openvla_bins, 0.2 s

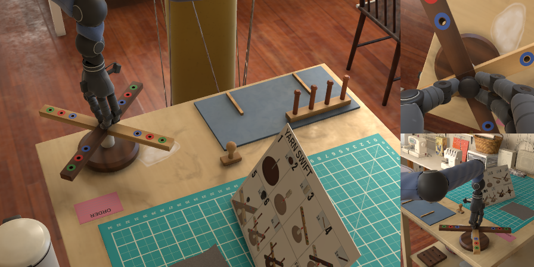R -288 -48 1697, 2 73 68, 67 50 -55, 23, tips 0 -23 176, 15 22 177, -15 23 178. Base. Camera 2163, -2 -73 -69

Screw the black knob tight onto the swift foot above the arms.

128 128 128 128 179 174 13 128 128 128 128 128 128 128 128 128 128 128 128
